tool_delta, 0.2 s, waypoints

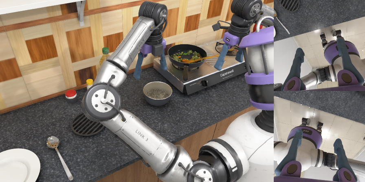R 343 470 753, -1 100 2, 87 0 49, 95. L 49 479 710, 0 100 0, 87 0 49, 100. Camera 1770, 0 63 78, 100 0 0

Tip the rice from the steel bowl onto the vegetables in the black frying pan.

R525493530500507499495 L500500500
